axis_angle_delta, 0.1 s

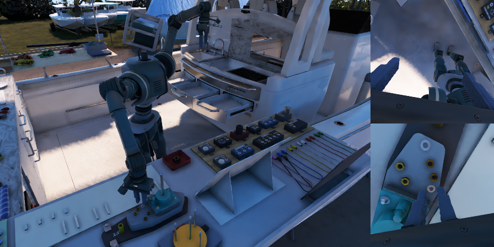R 295 -648 81, 0 0 -100, -100 1 0, 20. L 312 276 536, 0 0 -100, 0 -100 0, 110. Base. Camera 689 -1257 865, -27 82 -51, 95 31 0

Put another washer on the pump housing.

right position: 0.2 0.1 -0.3; rotation: 0.00 0.00 -1.00 7.3
left position: 0.0 0.0 0.0
base: 0.0 0.0 0.0
